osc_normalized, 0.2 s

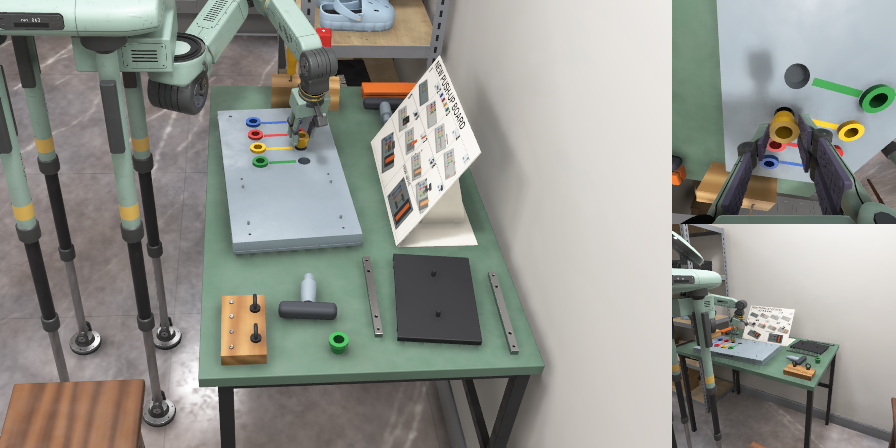R 521 49 87, -10 29 -95, -94 -33 0, 35. Base. Camera 376 -1622 1197, 11 76 -64, 99 -10 6

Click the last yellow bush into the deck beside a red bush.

[-0.003, -0.003, -0.029, 0.010, 0.010, 0.001, 0.59, 0.000, 0.000, 0.000]
